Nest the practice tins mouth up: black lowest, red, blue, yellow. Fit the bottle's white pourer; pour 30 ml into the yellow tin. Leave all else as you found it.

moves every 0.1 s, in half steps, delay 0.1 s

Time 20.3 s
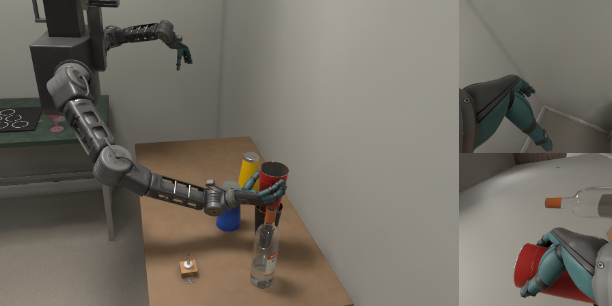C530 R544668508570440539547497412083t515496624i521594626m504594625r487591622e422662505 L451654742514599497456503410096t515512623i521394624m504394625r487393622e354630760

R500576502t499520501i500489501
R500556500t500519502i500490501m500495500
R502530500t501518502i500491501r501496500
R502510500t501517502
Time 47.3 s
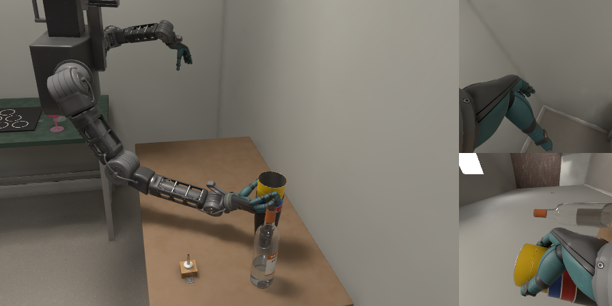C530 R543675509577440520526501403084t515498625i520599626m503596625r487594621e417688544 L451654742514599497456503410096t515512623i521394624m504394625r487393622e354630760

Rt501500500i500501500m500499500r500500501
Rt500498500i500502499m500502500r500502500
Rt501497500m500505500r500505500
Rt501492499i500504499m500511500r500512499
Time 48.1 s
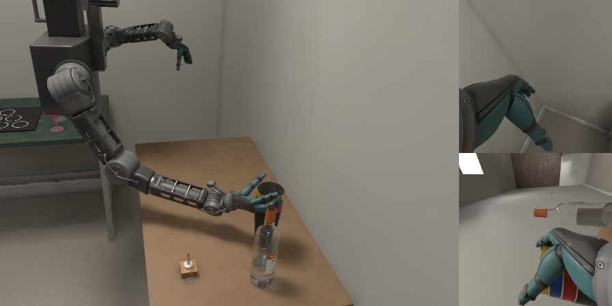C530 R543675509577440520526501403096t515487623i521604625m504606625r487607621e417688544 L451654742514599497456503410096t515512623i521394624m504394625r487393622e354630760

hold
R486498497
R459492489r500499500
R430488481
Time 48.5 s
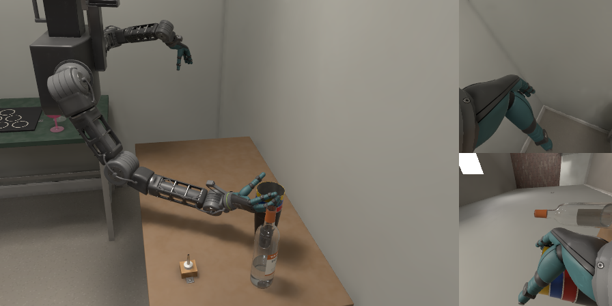C530 R542675508577440520526501403096t515488623i521604625m504606625r488608621e416688544 L452654742514599497456503410096t515512623i521394624m504394625r487393622e354630760

R410484476
R412482476
R424484479
R449488486
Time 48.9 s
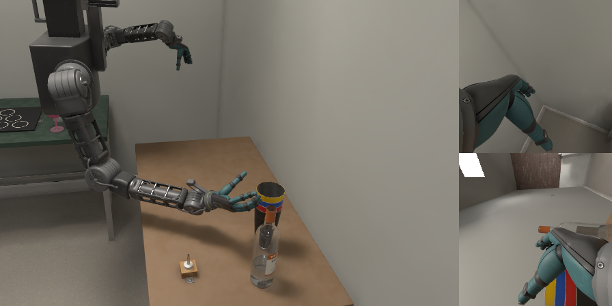C530 R525671504578440520526501403096t515488623i521604625m504606625r488607621e400696544 L451654742514599497456503410096t515512623i521394624m504394625r487393622e354630760

hold
R496498498
hold
hold
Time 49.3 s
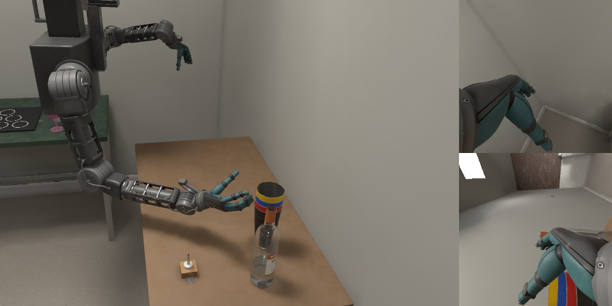C530 R520670503577440520526501403096t515488623i521604625m504606625r488607621e393698544 L451654742514599497456503410096t515512623i521394624m504394625r487393622e354630760

hold
Rr500492501
Ri502502500m501500500r500462497
Rm502500500r501437471
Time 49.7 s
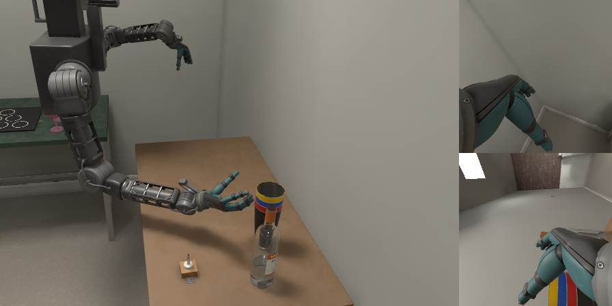C530 R520670503577440520526501403096t515488623i521604625m504606625r488601622e393698544 L451654742514599497456503410096t515512623i521394624m504394625r487393622e354630760

Ri502501500r502447450
Rr502474454
Rr501495476
Rr501498492
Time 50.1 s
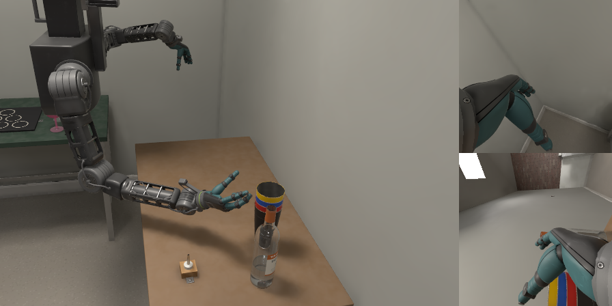C530 R520670503577440520526501403096t515488623i524606624m506606625r490540573e393698544 L451654742514599497456503410096t515512623i521394624m504394625r487393622e354630760

Rr500500495
R496506494497500508500t500511501i500486501m500488500r500501496
R489514483492498523500
R480524471487498537500t500514501i500488500m500489500
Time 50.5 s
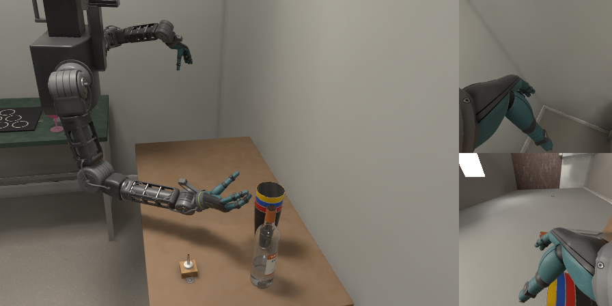C530 R520671502580443521526501403090t516494624i524597626m506600626r490540566e393698544 L452654742514599497456503410096t515512623i521394624m504394625r487393622e354630760

R473532464484496549500t500511500i500489500m500488500
R469534460482496555500t500512500i500488500m500488500
R469534460480496558500t500512500i500488500m500488500
R469532462480496558500t500501500i500500499m500499500
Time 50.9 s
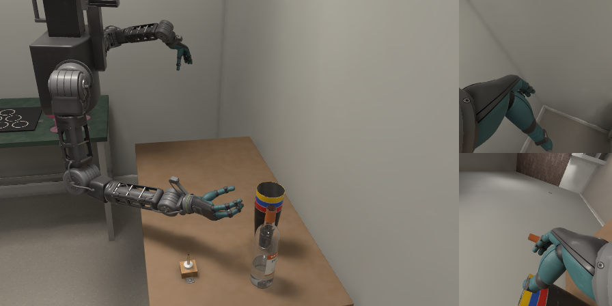C530 R515679495593476528528499404060t515509624i524582626m506585626r490540566e382699539 L451654742514599497456503410096t515512623i521394624m504394625r487393622e354630760

R469534464480496560500t500505500i500498500m500498500r500500499
R467532466482496559500t500503500i500497500m500495500r500500501e471490462
R465532466482498559500m500495500r500500501e477486456
R466530468482500559500t500499500i501500500m500499500e485484453
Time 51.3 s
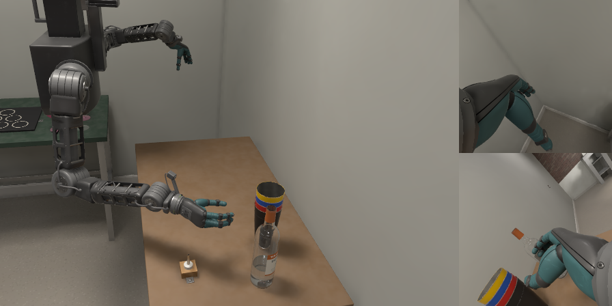C530 R508687488593520530531499405049t515514625i524578625m506579626r490540566e375697533 L451654742514599497456503410096t515512623i521394624m504394625r487393622e354630760

R466530470482500561500t500506499i500497500m500498499r500500499
R464530473482502561500t500503500i500499500m500498500r500500499
R464530475482502559500t500505500i499497500m500496500
R462532477482502559500t500499500i500501500m500499500
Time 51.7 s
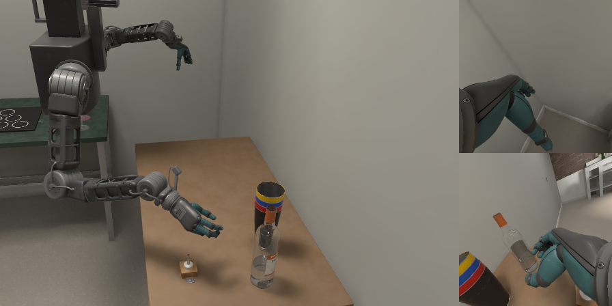C530 R500695481577560524530500405044t515518624i524576625m506577625r490540566e373694523 L451654742514599497456503410096t515512623i521394624m504394625r487393622e354630760

R462532479482502559500i500501500
R462532479482504561500
R462534481482504561500e526466448
R465536485482504559500
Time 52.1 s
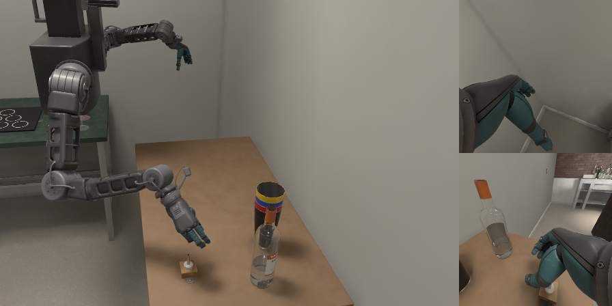C530 R491703476545588513528500404044t515517624i524576625m506576625r490540566e375689514 L451654742514599497456503410096t515512623i521394624m504394625r487393622e354630760

R467540486484504557500
R473542490488504551500
R482538495489502543500
R490528497492500529500
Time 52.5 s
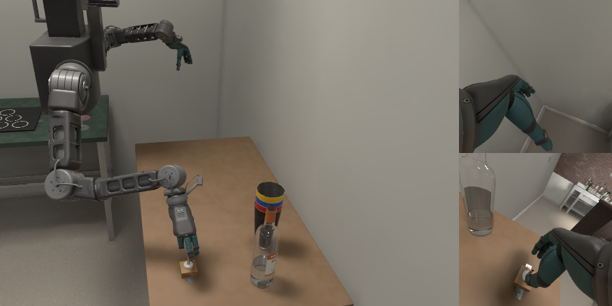C530 R484711473510600502525500403045t515517624i524576625m506576625r490540566e382683506 L451654742514599497456503410096t515512623i521394624m504394625r487393622e354630760

R496514498497500514500
hold
hold
hold
R496524498
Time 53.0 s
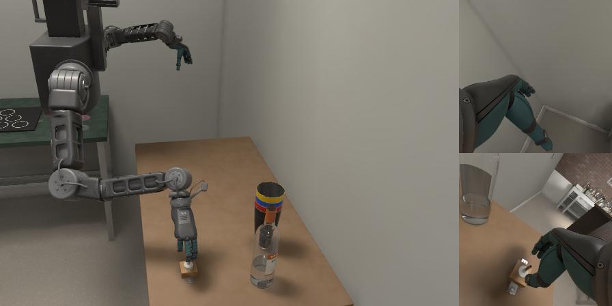C530 R482714473500600500525500403045t515517624i524576625m506576625r490540566e386681505 L451654742514599497456503410096t515512623i521394624m504394625r487393622e354630760

R492548495
R492562495e486508507
R496558498e492506507
R500550500
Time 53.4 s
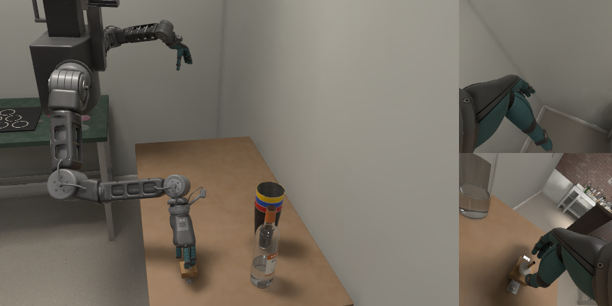C530 R481721472500600500525500403045t515517624i524576625m506576625r490540566e384683506 L451654742514599497456503410096t515512623i521394624m504394625r487393622e354630760

R500540500
R500524500
Rt500501500
Rt500502500
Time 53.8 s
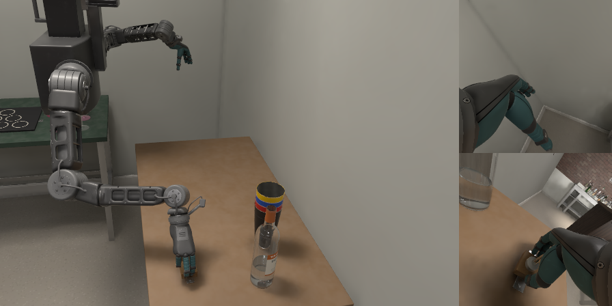C530 R481729472500600500525500403047t515515624i524577625m506577625r490540566e383684507 L451654742514599497456503410096t515512623i521394624m504394625r487393622e354630760

Rt500508500i500497500m500497500r500500499
Rt501513499i500495500m500495499r500500497
R500504500t501517498i499493499m500493498
R500506500t501514498i499494499m500494498r500500497
R500508498t501512498i500496499m500496499r500500497
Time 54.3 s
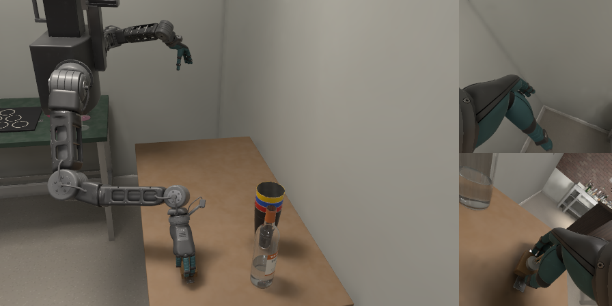C530 R481730472500600500525500403046t515515624i524576626m506576625r490540563e383684508 L451654742514599497456503410096t515512623i521394624m504394625r487393622e354630760

Rt501510499i500497500m500497500
R498508500t501510499i500498500m500498500r500500497
hold
Rr500501497
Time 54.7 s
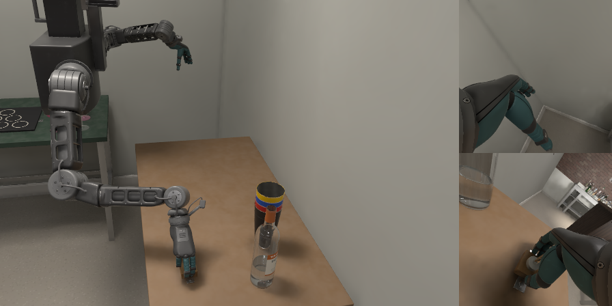C530 R481730472500600500525500403046t515515624i524576625m506576625r490540560e383684508 L451654742514599497456503410096t515512623i521394624m504394625r487393622e354630760

hold
Rt501512499i500496499m500497499r500501499
R500498500t502517498i499494499m500494499r500502499
R500490500t502519497i499493499m500493498
R500490498t502519497i499492499m500492498
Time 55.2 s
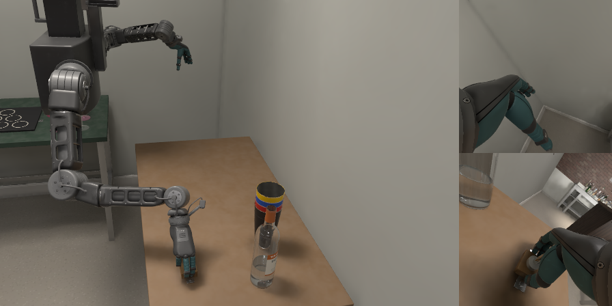C530 R481730472500600500525500403045t515516624i524576625m506576625r490542557e383684508 L451654742514599497456503410096t515512623i521394624m504394625r487393622e354630760

Ri499491499
Rt501518497r500500499
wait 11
R502498498
hold
R500498498
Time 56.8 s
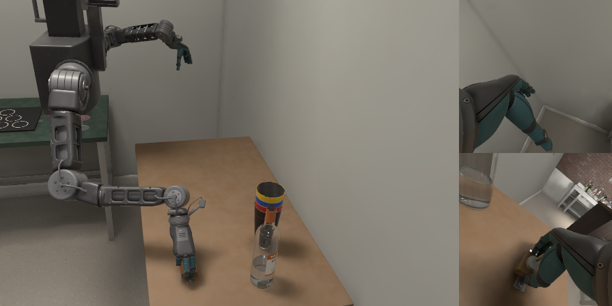C530 R481730472500600500525500403045t515516625i523576626m506576625r490543556e383684508 L451654742514599497456503410096t515512623i521394624m504394625r487393622e354630760

hold
R502498498
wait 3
Rt501513498i500494499m500494499
Rt500504500i500498500m500498500
Rt500499500i500501500m500501500
Rt500498500i500503500m500503500
R500500500
hold
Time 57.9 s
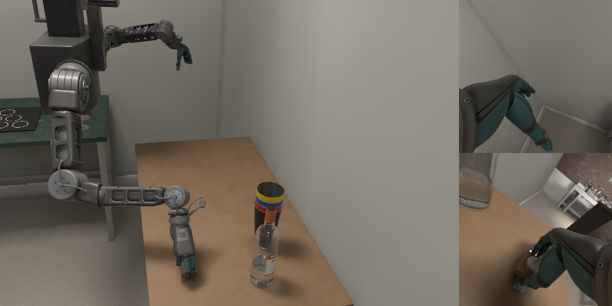C530 R481730472500600500525500403049t515513625i524577626m506577625r490543556e384684508 L451654742514599497456503410096t515512623i521394624m504394625r487393622e354630760

R500500500
R500494502
R502488502
R502486502r500500501
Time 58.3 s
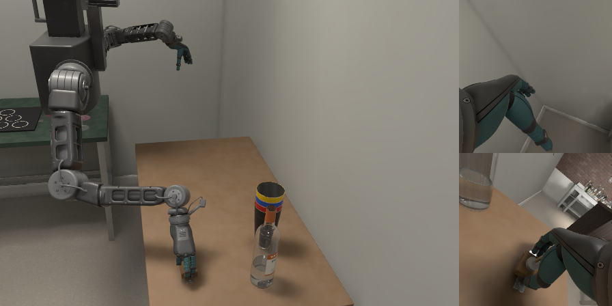C530 R482729472500600500525500403051t515513625i524579626m506579625r490543556e384684508 L451654742514599497456503410096t515512623i521394624m504394625r487393622e354630760

R502490502t500501500r500499505
R502496502t500502500
Rr500499505
Rr500499505
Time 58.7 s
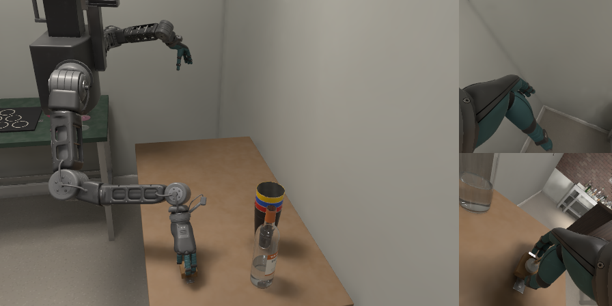C530 R482727472500600500525500403050t515514625i524579626m506579625r490542560e384684508 L451654742514599497456503410096t515512623i521394624m504394625r487393622e354630760

Rr500499505
Rt500505500i500494500m500495500r500499504
hold
Rt500505500i500494500m500495500
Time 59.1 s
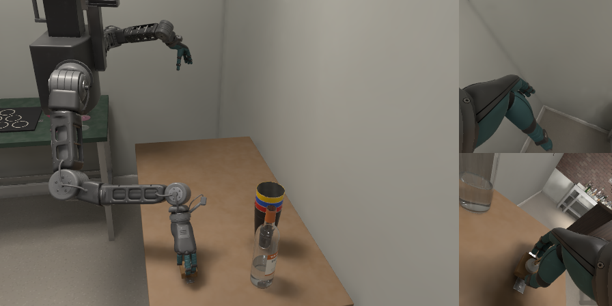C530 R482727472500600500525500403044t515517625i524576626m506576625r490540566e384684508 L451654742514599497456503410096t515512623i521394624m504394625r487393622e354630760

Rt500505500i500494500m500495500
Rt500504500i500494500m500495500
Rt500505500i500494500m500495500
Rt500505500i500494500m500495500
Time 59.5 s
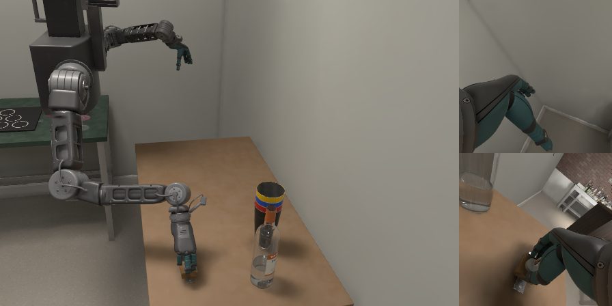C530 R482727472500600500525500403032t515522625i524568626m506570625r490540566e384684508 L451654742514599497456503410096t515512623i521394624m504394625r487393622e354630760

Rt500505500i500494500m500495500
Rt500505500i500493500m500495500
Rt500500499i500499500m500495500
Rm500494500
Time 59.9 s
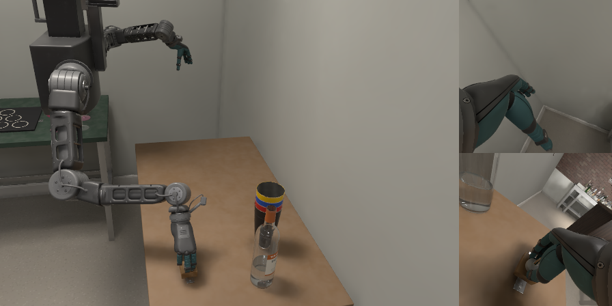C530 R482727472500600500525500403024t515525625i524564627m506564626r490540566e384684508 L451654742514599497456503410096t515512623i521394624m504394625r487393622e354630760

R500500502t500507498i499494498m500498499
Rt501514498i499491498m500497498r500500498
Rt501518496i499490497m500496497r500500497
Rt502516497
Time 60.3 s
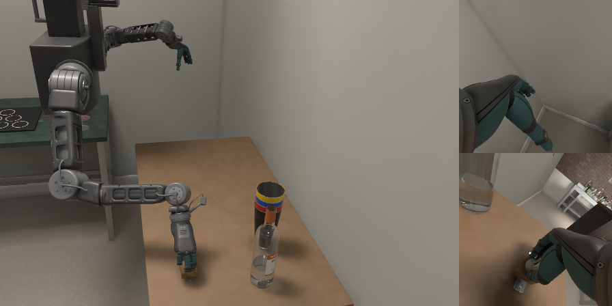C530 R482727472500600500525500403023t515525625i524563626m507563625r490540565e384684508 L451654742514599497456503410096t515512623i521394624m504394625r487393622e354630760

Rm499495498r500500497
Rr500500497
hold
Rr500500497
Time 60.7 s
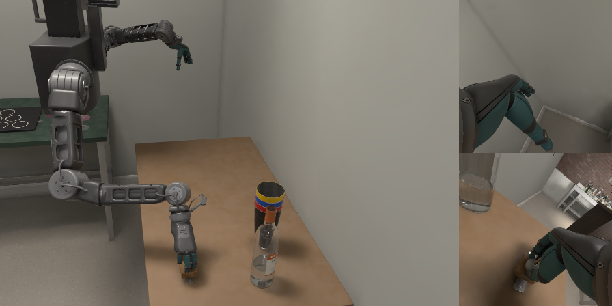C530 R482727473500600500525500403022t514526625i525562626m506563625r490540561e384684508 L451654742514599497456503410096t515512623i521394624m504394625r487393622e354630760

hold
hold
Rr500501498
hold
hold
Rr500501498
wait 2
R500480500
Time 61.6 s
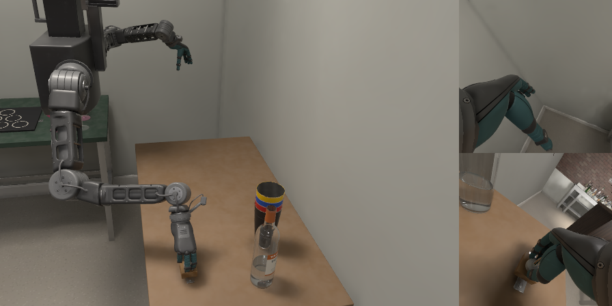C530 R482727473500600500525500403022t514526625i525562626m506563625r490542556e384684508 L451654742514599497456503410096t515512623i521394624m504394625r487393622e354630760

R500460500
R504448498
R510446497500498500500
R522432494500494500500
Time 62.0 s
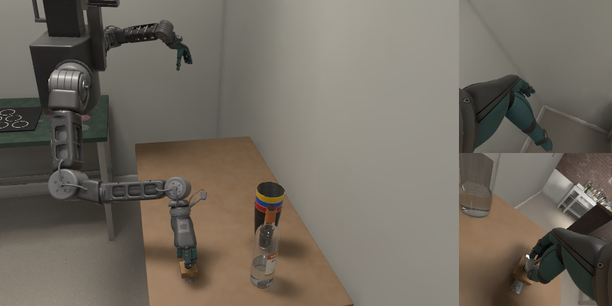C530 R482721473500600500525500403022t514526625i525562626m506563625r490542556e385683506 L451654742514599497456503410096t515512623i521394624m504394625r487393622e354630760

R536420493500490500500
R553406490500486500500e552464474
R563402489500484500500e564456473
R569398487500484500500
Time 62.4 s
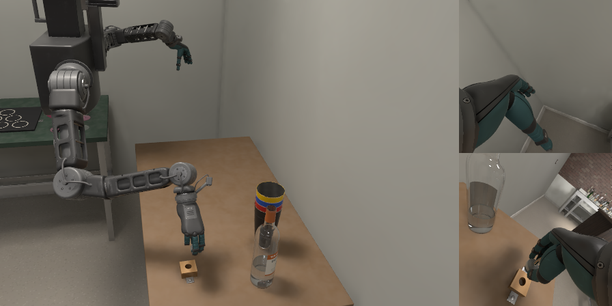C530 R489705471500600500531500405022t514526625i525562626m506563625r490542556e392678503 L451654742514599497456503410096t515512623i521394624m504394625r487393622e354630760

R569402489500484500500
R571402489500482500500
R571402489500480500500
R571402489500480498500
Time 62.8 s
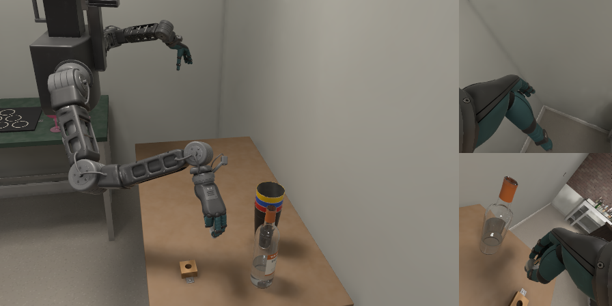C530 R503685469500600500542500409022t514526625i525562626m506563625r490542556e407668500 L451654742514599497456503410096t515512623i521394624m504394625r487393622e354630760

R572402491500480498500t503515496i497490497r500501500
R574404493500480498500
R580408492498478498500
R588422498498476498500
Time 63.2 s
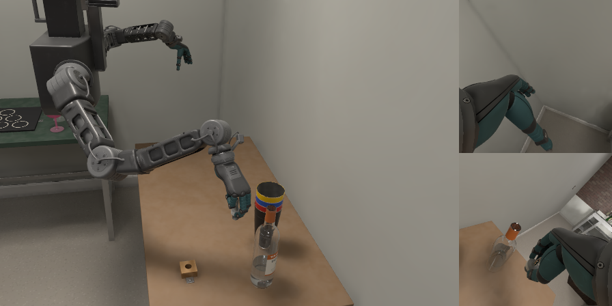C530 R517665467500600500554500416022t515526625i524563626m506563625r490543556e422655501 L451654742514599497456503410096t515512623i521394624m504394625r487393622e354630760

R590442503500476500500t503516496i498489497
R583470510500480500500t503517496i498488497m500494498
R569494513500484498500t502519495i498487496m500493497
R541506509t502520494
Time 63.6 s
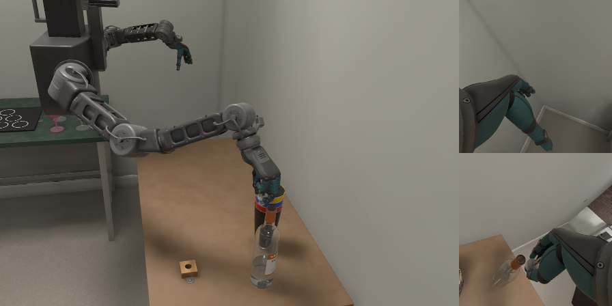C530 R535653467499600500567501426022t516526625i524563626m506562625r490543556e438639509 L452654742514599497456503410096t515512623i521394624m504394625r487393622e354630760

Rt501520494i498486495
Rt501517495i498488496m500495498
Rt501514497i499489497m501496499
hold
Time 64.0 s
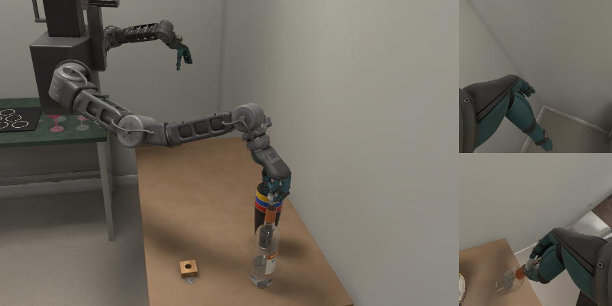C530 R540654468500600500570500428021t515526625i524563626m506562625r490543556e441635512 L451654742514599497456503410096t515512623i521394624m504394625r487393622e354630760

hold
R502510494t501515496
R501520490
R501526492
